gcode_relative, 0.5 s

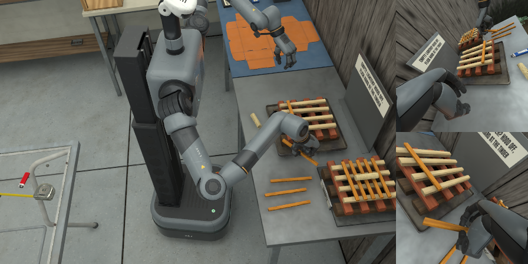R 533 -176 926, -18 -12 -98, 85 48 -21, 1, tips 17 33 107, 25 56 109, 6 45 63, -13 42 57. L 463 266 1004, 1 0 -100, -77 63 -1, 25, tips 17 -26 124, 25 -67 125, 6 -68 124, -13 -40 67. Base. Camera 350 -1026 2100, -16 61 -77, 99 14 -9

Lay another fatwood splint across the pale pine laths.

T1 G91 G1 X2.9 Y139.7 Z38.1 A-5.4 B2.0 C-25.7 S0.1
T2 G91 G1 X0.0 Y0.0 Z0.0 A0.0 B0.0 C0.0 S24.9
